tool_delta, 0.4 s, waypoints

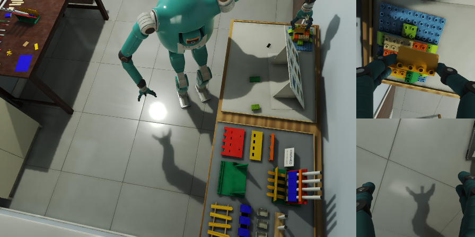R -466 1965 1084, -1 100 0, 96 1 28, 126, tips 0 -75 146, 12 74 147, -12 74 147. L 649 1404 1235, 4 100 -5, -100 5 3, 63, tips 0 39 145, 12 -35 149, -12 -47 147. Base. Camera 2304, -9 91 41, 99 10 0

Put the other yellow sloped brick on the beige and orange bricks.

R500500500i500500500m500500500 L506489518501500500485t500486498i500518497m500499500
